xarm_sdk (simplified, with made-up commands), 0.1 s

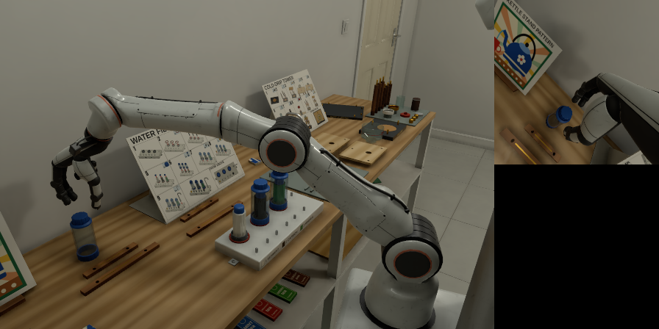R 879 114 969, -1 -1 -100, 100 0 -1, 66, tips 21 23 177, 34 109 178, 9 110 178, -14 58 94, -30 55 84. Base. Camera 121 780 1517, 35 -83 -44, -92 -39 0
arm.set_servo_cartesian([879.0, 114.5, 968.7, -179.1, 0.4, 90.2])
arm.set_gripper_position(409)
arm.move_thumb(21.0, 23.0, 176.9)
arm.move_index(34.0, 109.5, 178.1)
arm.move_middle(9.1, 110.2, 177.7)
arm.move_ring(-14.0, 57.6, 94.2)
arm.move_little(-30.1, 55.5, 84.3)
base.move(0.0, 0.0, 0.0)

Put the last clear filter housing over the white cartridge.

arm.set_servo_cartesian([890.2, 121.7, 949.9, -179.7, 0.1, 90.9])
arm.set_gripper_position(410)
arm.move_thumb(21.0, 23.6, 176.5)
arm.move_index(33.8, 109.4, 178.0)
arm.move_middle(9.3, 109.7, 177.6)
arm.move_little(-30.6, 56.2, 83.8)
base.move(0.0, 0.1, 0.0)
